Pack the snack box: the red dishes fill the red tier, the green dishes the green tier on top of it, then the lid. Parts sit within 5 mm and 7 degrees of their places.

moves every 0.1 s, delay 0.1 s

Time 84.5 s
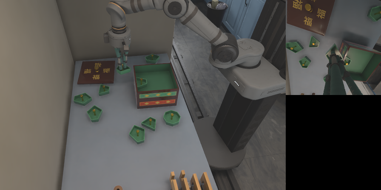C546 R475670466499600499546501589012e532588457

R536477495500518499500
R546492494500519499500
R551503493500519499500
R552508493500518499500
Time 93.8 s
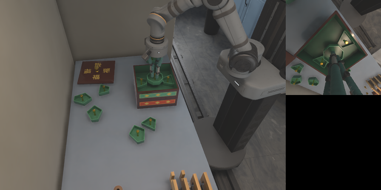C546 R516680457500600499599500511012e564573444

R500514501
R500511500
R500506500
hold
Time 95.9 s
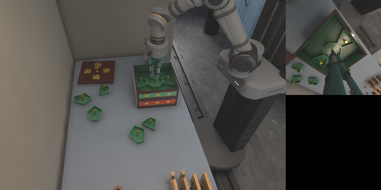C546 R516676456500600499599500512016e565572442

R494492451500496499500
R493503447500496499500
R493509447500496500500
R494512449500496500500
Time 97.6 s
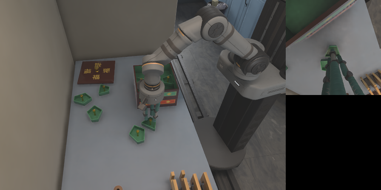C546 R510696404501600500596500527028e555586415

R499514500
R500517500
R500515500500500500481
R501510500
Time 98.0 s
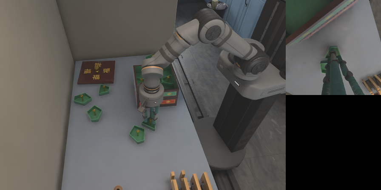C546 R510701404501600500596499527028e554589415

R500504500
hold
hold
hold
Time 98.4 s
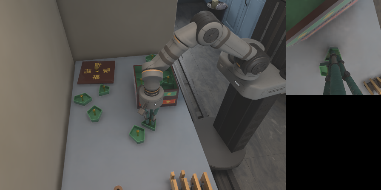C546 R510704404501600500596499527013e553591415

hold
R500500500500500500497
R500500500500500500497
R500500500500500500497
R500500500500500500497
R500498500500500500497
R500490500500500500505
R500479500
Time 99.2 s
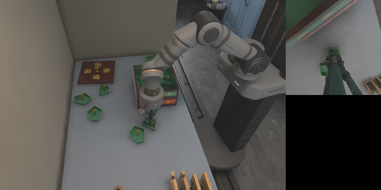C546 R510704404501600500596499527012e553590415

R500463501e515484503
R501452503
R503449510500498500500
R503453518500496500500
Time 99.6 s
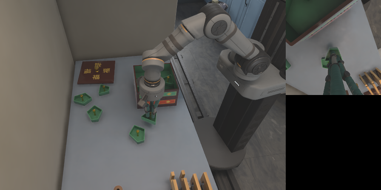C546 R510689405500600499596500527012e559583416

R505464524500491499500
R507476527501485499500
R507485529501481499500
R507490531500481499500
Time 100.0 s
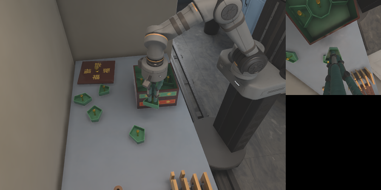C546 R512673414500600499591501540012e566574423

R507494532500482499500
R508496532500482499500
R508497532501481500500
R507499532501482500500
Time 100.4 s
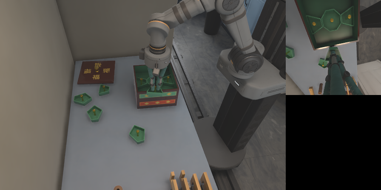C546 R515670428501600499576500565012e568570430

R506502527501488499500
R505505521500494499500
R503505511500497500500
R501502503
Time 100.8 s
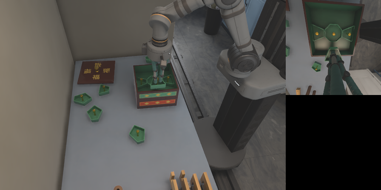C546 R518670440501600499563500578012e569568435

hold
hold
hold
hold
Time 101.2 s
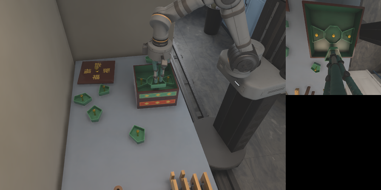C546 R518671440501600499562500579012e569568435

R500503500501502500500
R500507500501504500500
R500514500
R500519500500501500500
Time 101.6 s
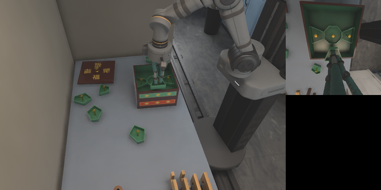C546 R518673440501600500565499576012e569569435

R500521500
R500520500
R500518500
R500515500
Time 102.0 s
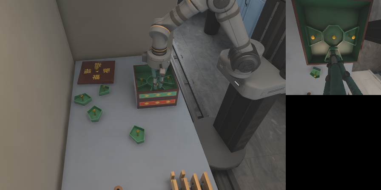C546 R518682440501600500565499576012e565572435

R500510500
R500506500
R500503500
hold
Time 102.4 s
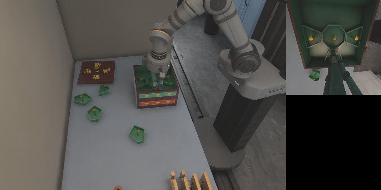C546 R518686440501600500565499576012e562574435

hold
R500501500500500500510
R500501500500500500504
R500495500
R500483500
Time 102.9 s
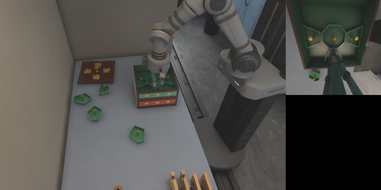C546 R518687440501600500565499576019e562574435

R494472498
R484464496499500501500
R470469492498499502507
R456485489497498503500
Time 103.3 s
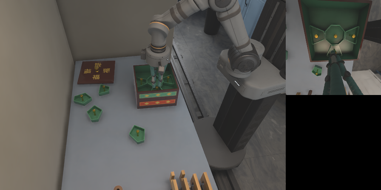C546 R516678440500600500565500576016e565570435

R447500487497498504500
R444508487496498505500
R445511486496498506500
R446513487496499507500
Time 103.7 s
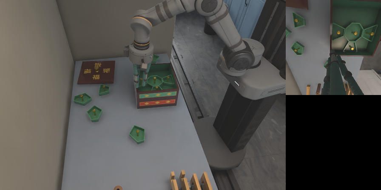C546 R494673434495600495562507578023e553576436

R446515486496499507500
R446516486496498506500e466534501
R446517486496498506500
R447519486496498507500
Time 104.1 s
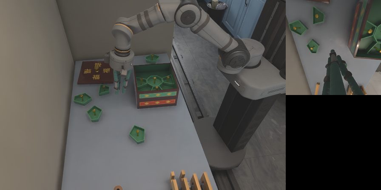C546 R471679428488599490560515579023e537589437

R449524486496498507500
R452529487497499506500
R462531489497499505500
R477528492
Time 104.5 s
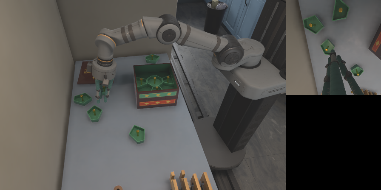C546 R450689422481597486556523579023e522608438

R489519495499500503500
R495508498
R498502499
hold
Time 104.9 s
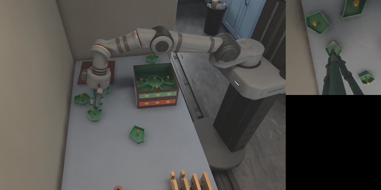C546 R444697419478596484555526579023e518617439

hold
hold
R498506498
R496513497
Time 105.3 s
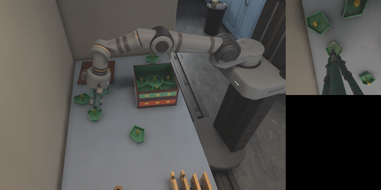C546 R444697420478596484555526579023e518617439

R496517497
R496515498500499500486
R498509498
R499504499
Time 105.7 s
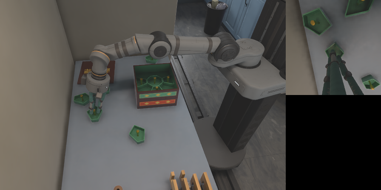C546 R442703418478596484555526580021e516624439

hold
hold
R499492500
R500481501
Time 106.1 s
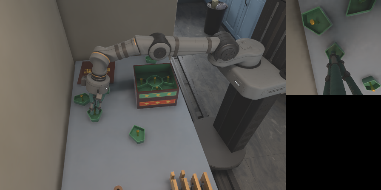C546 R442704418478596484555526580014e516625439

R504467504500499500500
R510458508500497500500
R519459516500492500500
R528467524500488499500
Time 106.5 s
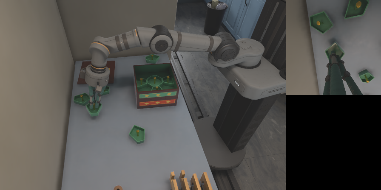C546 R443691420478596483553526581013e518614440

R533474529500487499500
R536480531500486499500
R537484532501485499500e523470516
R537486532501485499500
